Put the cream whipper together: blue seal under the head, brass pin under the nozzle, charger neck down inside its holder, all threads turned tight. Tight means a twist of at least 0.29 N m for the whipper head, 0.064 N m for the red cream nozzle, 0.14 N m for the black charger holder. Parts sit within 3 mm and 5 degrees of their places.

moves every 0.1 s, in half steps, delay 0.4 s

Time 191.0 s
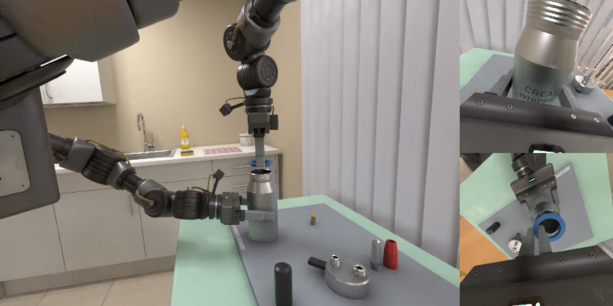C509 R518531389500600500514500599010e533440332 L524563395599512502502499400079e403530419

R500510500
R500510500
R500510500
R500510500
R500510500
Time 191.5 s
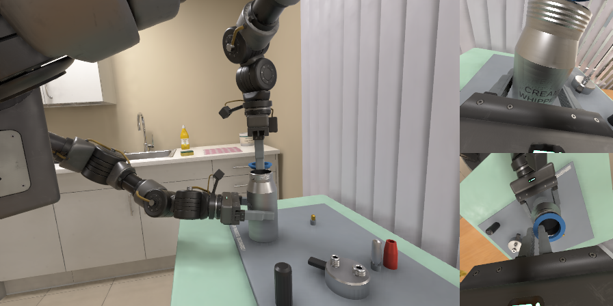C509 R518533389500600500514500599010e533441333 L524563395599512502502499400079e403530419

R500510500
hold
hold
R500502500
hold
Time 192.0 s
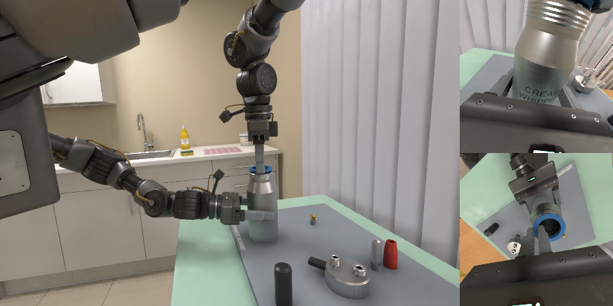C509 R518536389500600500514500599010e534443334 L524563395599512502502499400079e403530419

hold
R500502500500500500514
hold
hold
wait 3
R500488500500502500500e495486498
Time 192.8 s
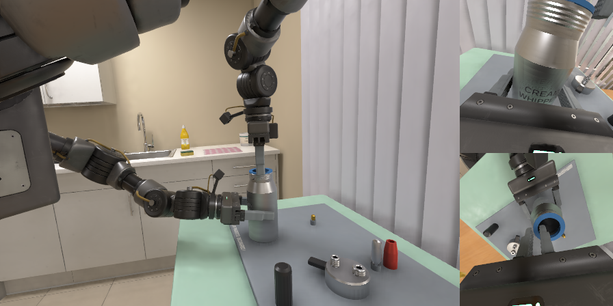C509 R518537389500600500514500599022e534443334 L524563395599512502502499400079e403530419

R502470499
R512458483500506500513
R530456460500512500500
R549482435498520501528
R563520422498524501500
R568556418498528501517
R565572417500532500500
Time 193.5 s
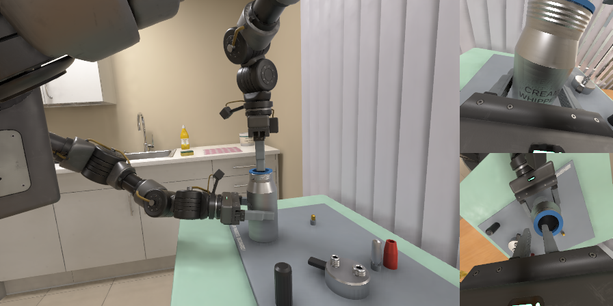C509 R519532388501600500515500599024e533440332 L524563395599512502502499400079e403530419

R563576418500534500516
R561576419500534500500
R562576420500532500513e525568425
R561580423500530500500e521570426
R556580430499524498500e516574435
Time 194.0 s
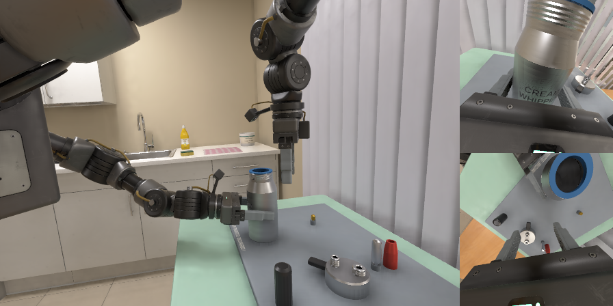C509 R533538370500600500535501594068e541446314 L524563395599512502502499400079e403530420

R546578441499520498500
R530568460499514498500
R517550479e504538485
R506532493e503530492
hold
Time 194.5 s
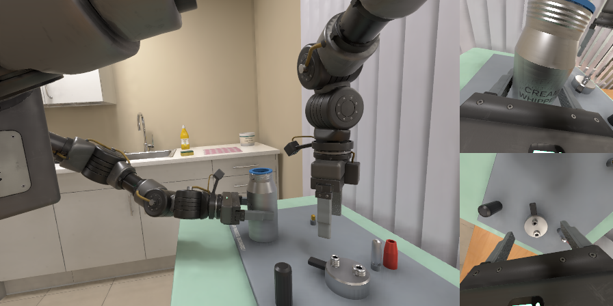C509 R548556352499600500558501582094e547462297 L524563395599513502502499400079e403530420

R500504500
hold
hold
R496516506
R495530509
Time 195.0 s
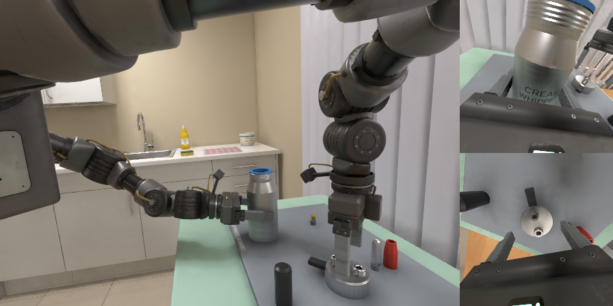C509 R552568346500600499563501578094e548471293 L524563395599512502502499400079e403530420

R494542507
R497542503503500501500e502530504
R498538501e503532497
R500530500
R500518500
hold
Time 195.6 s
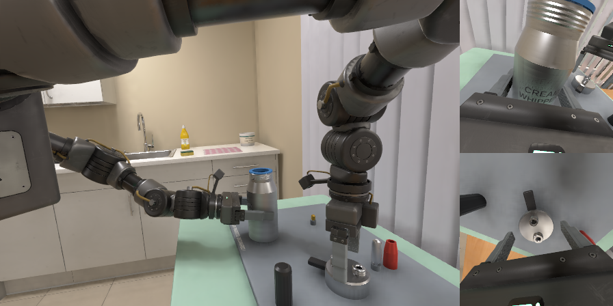C509 R552574347500600499563501578094e549475295 L524563395599512502502499400079e403530420

hold
R500498500500500500460
R500500500500500500460
R500500500500500500460
R500500500500500500460
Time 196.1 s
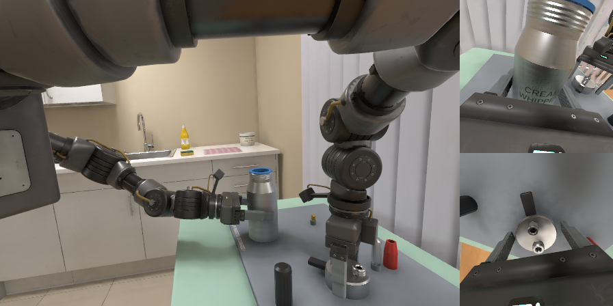C509 R551579348499600500563500578094e549478295 L524563395599512502502499400079e403530420

R500500500500500500490
R500500500500500500490
R500500500500500500490
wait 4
R500478500500502500500
R499454503500504500500
R496418506500510500500
R492392510500516500500
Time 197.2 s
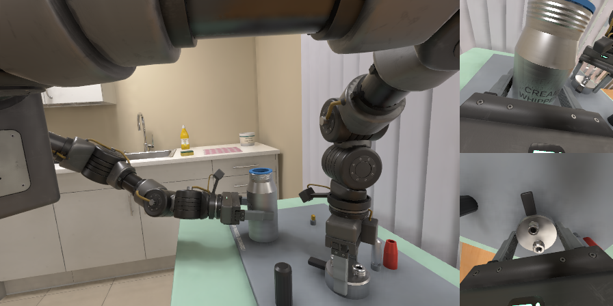C509 R551579347499600500563500578076e549478295 L524563395599512502502499400079e403530419

R486374522500524500500e495440498
R478372532499530498500e491422519
R467380548499534498500e487410539
R457388564498536501500e482406557
R447406580498538501500e478416576
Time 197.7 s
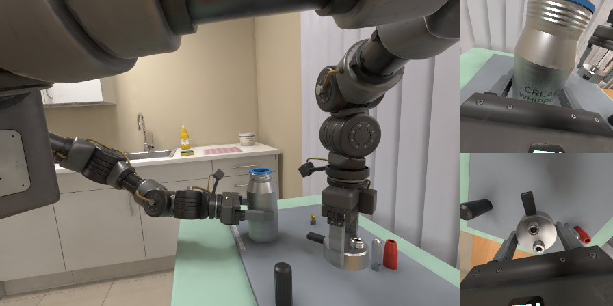C509 R551562349500600501569500573076e548473292 L524563395599512502502499400079e403530420

R439422592498538501500e474428591
R434436599500538500500e465430600
R431440603500536500500e459436601
R429444604500534500500e454446601
R431456603500530500500e454464601
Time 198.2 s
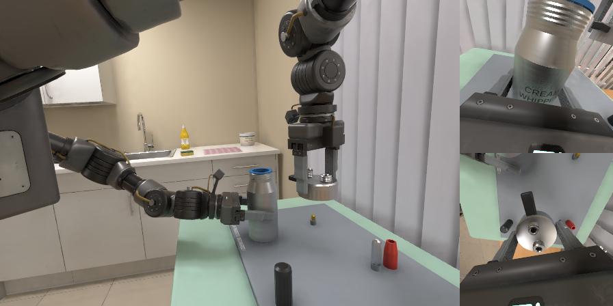C509 R539535365500600500588500547076e544450307 L524563395599512502502499400079e403530419

R438484595502524499500e460486594
R447512580502520499500e469506581
R466532546e486520551
R485534520e497520526
R499524503
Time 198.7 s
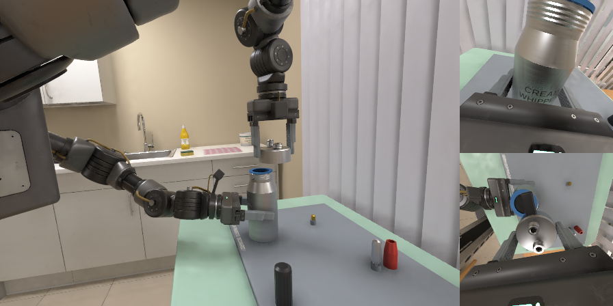C509 R524524387500600500597500523076e535440326 L524563395599512502502499400079e403530419

hold
R500500500500500500500
hold
hold
R499500498
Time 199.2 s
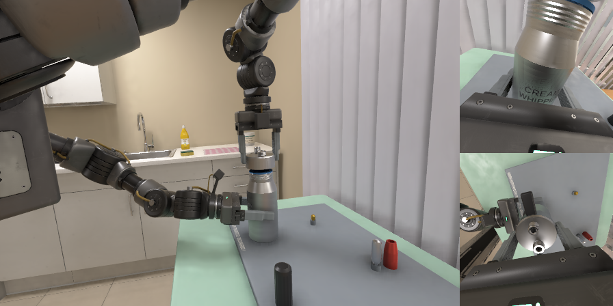C509 R519530395500600500599500517076e531443338 L524563395599512502502499400079e403530420

R499504498
R499508498501500502500
R500508500
R500508500
R500510500
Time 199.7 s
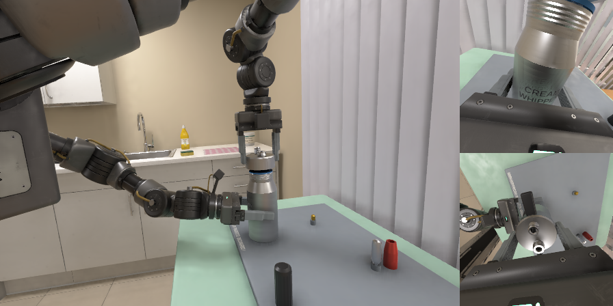C509 R519531395501600500599499517076e531443338 L524563395599512502502499400079e403530420

R499510498
R499510498
R499508498
R500510500
R498510501
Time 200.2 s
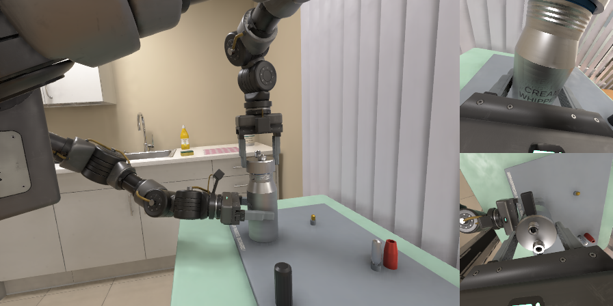C509 R519533395500600500599500517076e532444338 L524563395599512502502499400079e403530420

R498510501
R498506501
hold
hold
R498502501500514500500
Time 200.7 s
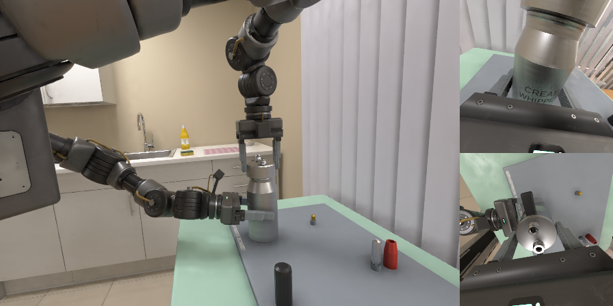C509 R519536395500600500599500517076e533446339 L524563395599512502502499400079e403530420

R500502500500538500500
R500500500500568500500
R500500500500592500500
R500500500500608500500
R500500500498614501500
R500500500500614500500
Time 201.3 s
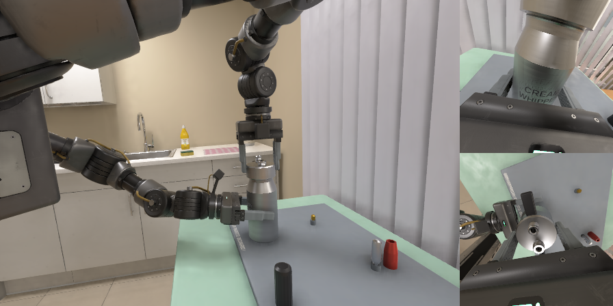C509 R519536395500600500600500507076e533447339 L524563395599512502502499400079e403530420

R497500499500614500500
R497498499500614500500
R497500499500614500500
R498500501498612501500
R498500501500614500500
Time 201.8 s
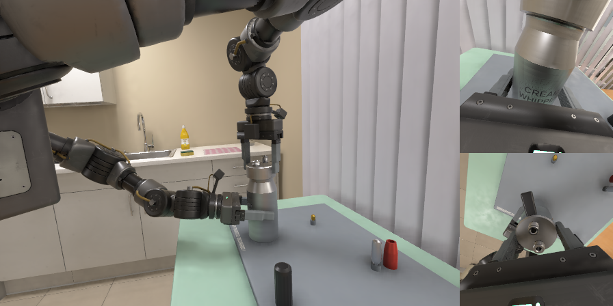C509 R519536395500600500571500429076e535451339 L524563395599512502502499400079e403530420

R497500499500614500500
R499500498501614502500
R499500498501612502500
R498500501499612503500
R498500501498614501500
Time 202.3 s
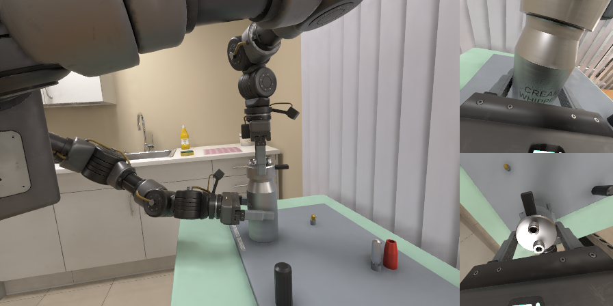C509 R519536395500600500484500401076e536456339 L524563395599512502502499400079e403530420

R496500500498614501500
R497500499500614500500
R497500499501612502500
R498500501501614502500
R498498501501604502500
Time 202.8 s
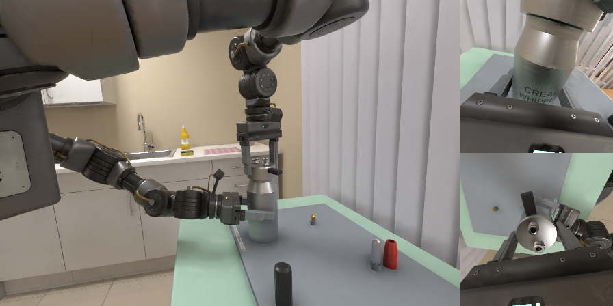C509 R519536395500600500411500455076e537459339 L524563395599512502502499400079e403530420

R498498501500588500500
R498500501501558502500
R498498501501528502500
hold
hold
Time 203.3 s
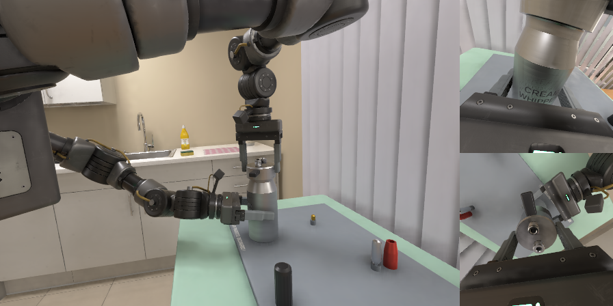C509 R519536395500600500414500551076e537459339 L524563395599512502502499400079e403530420

R498498501500500500510 B500500500
R500500500
hold
R500500500
hold
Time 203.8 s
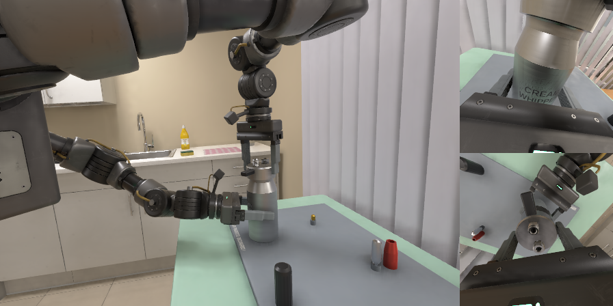C509 R519536395500600500425500566076e537459339 L524563395599512502502499400079e403530420

R497492499501482502500e497482497
R498482501501454502500e489456496
R498474501500420500500e478422495
R500474500500398500500e471414498
R500480500500384500500e475434498
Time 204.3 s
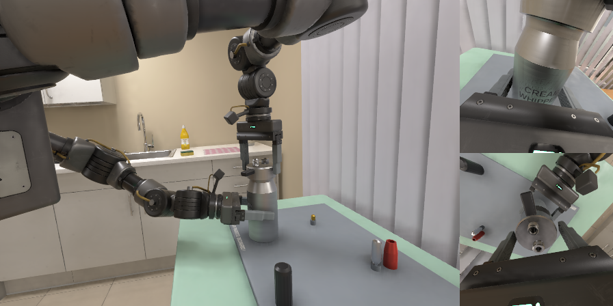C509 R519536395500600500423500564086e537458339 L524563395599512502502499400079e403530420

R502490499500380500500e484462499
R500498500500380500500e489480501
R500500500500380500500
R500500500500378500500
R500498500500378500500e490482502
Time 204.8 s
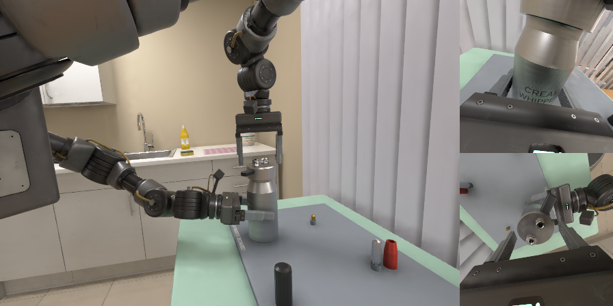C509 R518531395500600500401500487086e531443338 L524563395599512502502499400079e403530419

R500500500500380500500e497494499
R498500501500380500500
R500502500500378500500
R500498500500378500500e502500499
R499498498500378500500
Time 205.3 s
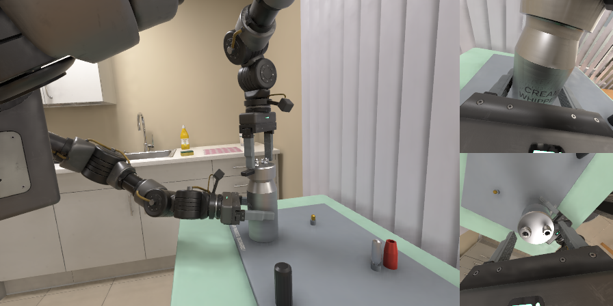C509 R519531395500600500449500414086e530440338 L524563395599512502502499400079e403530420

R500500500501380502500
R500502500501378502500e502504499
R500500500500378500500
R500498500502380499500
R500498500502380499500e497494499
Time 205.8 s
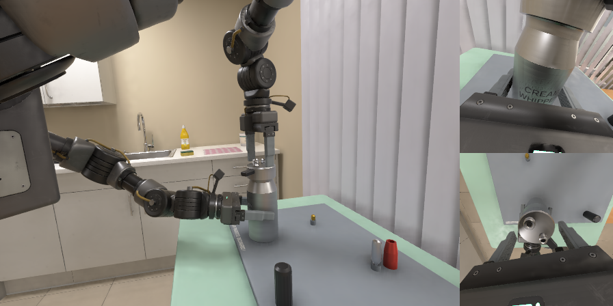C509 R519531395500600500546500411086e530439338 L524563395599512502502499400079e403530419

R498500501501380502500e504504498
R500500500500380500500e504508500
R500500500500378500500
R500500500500378500500e500500500
R498500501500378500500
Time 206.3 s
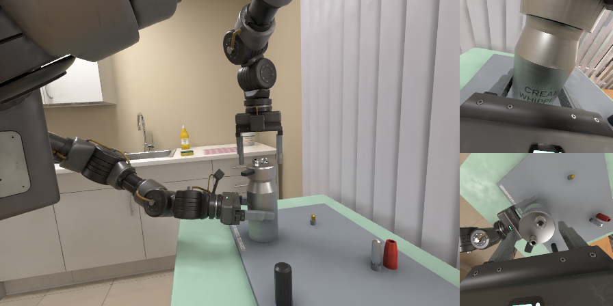C509 R519531395500600500600500491086e529439338 L524563395599512502502499400079e403530420

R500500500500378500500
R500500500500378500500e504506498
R500498500501380502500
R500508500501394502500
R500518500500416500500
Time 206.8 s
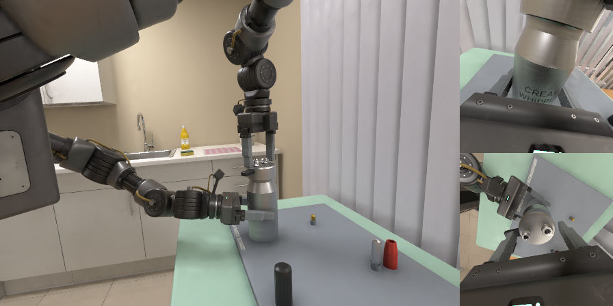C509 R519531395500600500560500580086e529439338 L524563395599512502502499400079e403530420

R497526499500448500500
R498526501500476500460
R500520500500494500460
R500508500500500500460
R500502500500500500460
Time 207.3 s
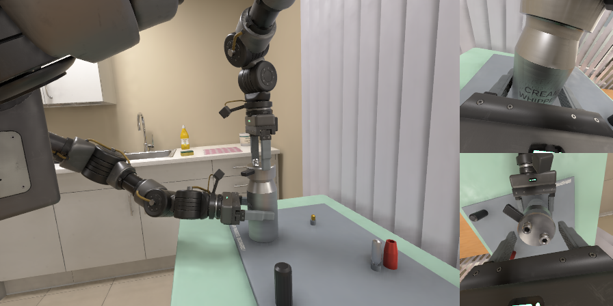C509 R519533395500600500479500598086e530440339 L524563395599512502502499400079e403530420

R500502500500500500490
R500502500500516500490
R500502500500542500490
R500502500500574500500
R500502500500600500500
R500504500500616500500
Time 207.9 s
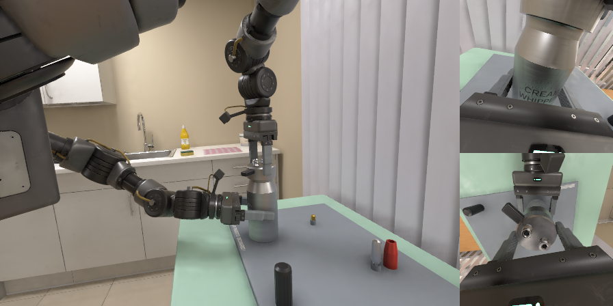C509 R519536395500600500473500596076e530441339 L524563395599512502502499400079e403530420

R500504500500622500500
R499504498500626500500e508516498
R499504498500624500500
R499504498498626501500
R499504498498624501500e506516499
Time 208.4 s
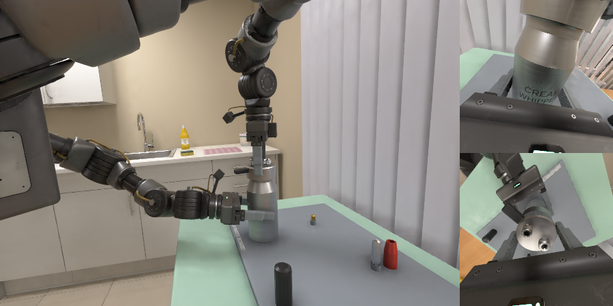C509 R519536395500600500533500594076e532445339 L524563395599512502502499400079e403530420

R499504498498624501500e498498501
R497504499498624501500
R497504497498624501500
R497504499498624501500e501504502
R499504498499626503500e498496501
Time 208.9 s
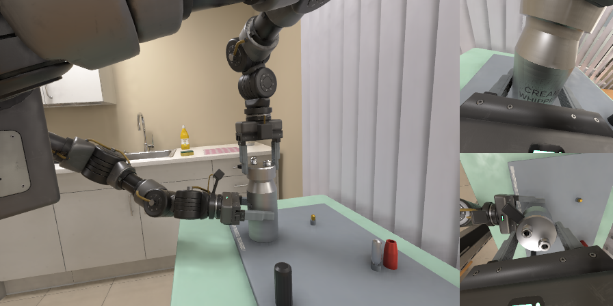C509 R519536395500600500598500521076e533448339 L524563395599512502502500400079e403530420

R497504499498626501500
R497504499500624500500e500500500
R497504499500624500500
R497504499500624500500e502504499
R497504499498624501500e500502500
